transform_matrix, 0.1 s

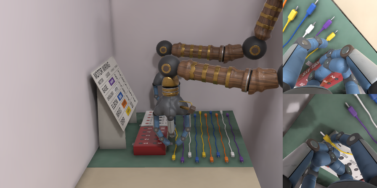R 650 -338 66, 0 0 -100, 0 100 0, 0, tips 0 17 151, 15 1 179, 0 -24 112, -12 0 178. L 601 156 71, 0 0 -100, 2 100 0, 0, tips 0 -17 151, 19 0 179, 0 24 111, -20 0 179. Base. Camera 522 1474 600, 14 -96 -25, -99 -12 -6
right matrix: -1.000 -0.002 -0.001 0.650 -0.002 1.000 -0.002 -0.338 0.001 -0.002 -1.000 0.066; gripper: 0.000; thumb: 0.000 0.017 0.151; index: 0.015 0.001 0.179; middle: 0.000 -0.024 0.112; ring: -0.012 0.000 0.178
left matrix: -1.000 0.019 -0.003 0.601 0.019 1.000 0.003 0.156 0.003 0.003 -1.000 0.071; gripper: 0.000; thumb: 0.000 -0.017 0.151; index: 0.019 0.000 0.179; middle: 0.000 0.024 0.111; ring: -0.020 0.000 0.179
base: 0.000 0.000 0.000

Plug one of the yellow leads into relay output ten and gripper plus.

right matrix: -1.000 -0.002 -0.001 0.651 -0.002 1.000 -0.002 -0.338 0.001 -0.002 -1.000 0.066; thumb: 0.000 0.021 0.147; index: 0.011 0.001 0.177; middle: 0.000 -0.026 0.114; ring: -0.007 0.000 0.175
left matrix: -1.000 0.018 0.000 0.600 0.018 1.000 0.005 0.156 0.000 0.005 -1.000 0.060; thumb: 0.000 -0.021 0.146; index: 0.020 0.000 0.179; middle: 0.000 0.026 0.113
